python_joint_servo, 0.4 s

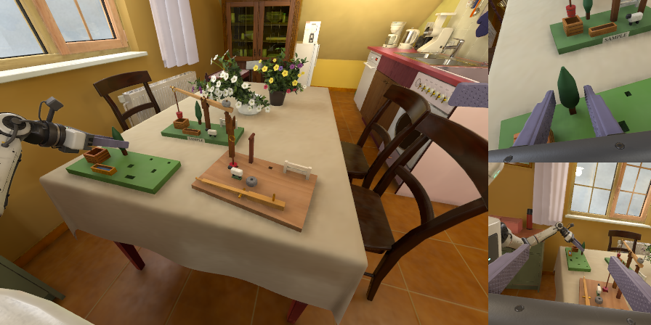R joints 48 35 2 113 -58 83 -21, 375 -113 355, -1 100 -7, 100 1 -1, 128. L joints 5 57 40 76 -105 73 -37, 500 676 76, 82 -4 -58, -5 -100 0, 47. Torso joints 195. Base. Camera 150 35 419, 73 32 -60, 40 -92 0
right.servo_j([0.842, 0.605, 0.034, 1.968, -1.006, 1.446, -0.371])
right.gripper.move(0.128)
left.servo_j([0.089, 0.998, 0.693, 1.318, -1.833, 1.271, -0.650])
left.gripper.move(0.047)
torso.move(0.195)
base.move(0.000, 0.000, 0.000)

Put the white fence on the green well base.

right.servo_j([0.844, 0.605, 0.034, 1.967, -1.005, 1.446, -0.371])
left.servo_j([-0.044, 0.947, 0.907, 1.561, -1.858, 1.414, -0.527])
